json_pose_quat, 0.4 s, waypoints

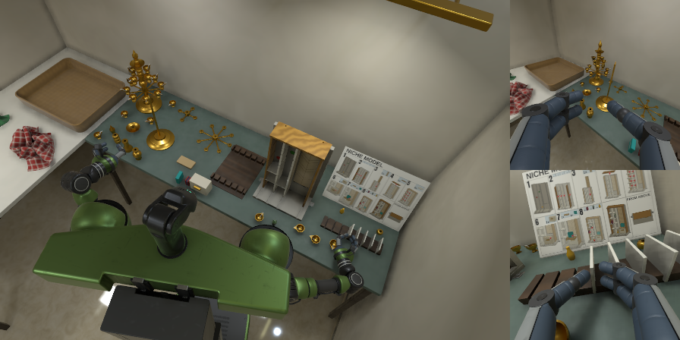R 445 -642 848, 91 -32 -25, -36 -93 -11, 12, tips 0 -15 145, 12 14 147, -12 14 147. L 501 434 1222, 91 25 -35, 26 -97 -1, 34, tips 0 26 145, 12 -25 147, -12 -25 146. Base. Camera -217 -183 2276, 56 2 -83, 14 -99 6
{"right": {"position": [0.445, -0.642, 0.848], "rotation": [0.070, 0.771, -0.178, 0.607], "gripper": 0.012, "thumb": [0.000, -0.015, 0.145], "index": [0.012, 0.014, 0.147], "middle": [-0.012, 0.014, 0.147]}, "left": {"position": [0.501, 0.434, 1.222], "rotation": [0.078, -0.813, -0.107, -0.567], "gripper": 0.034, "thumb": [0.000, 0.026, 0.145], "index": [0.012, -0.025, 0.147], "middle": [-0.012, -0.025, 0.146]}, "base": [0.000, 0.000, 0.000]}

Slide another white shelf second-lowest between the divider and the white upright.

{"right": {"position": [0.454, -0.644, 0.846], "rotation": [0.068, 0.772, -0.179, 0.606], "gripper": 0.013, "index": [0.012, 0.014, 0.146]}, "left": {"position": [0.501, 0.435, 1.222]}}
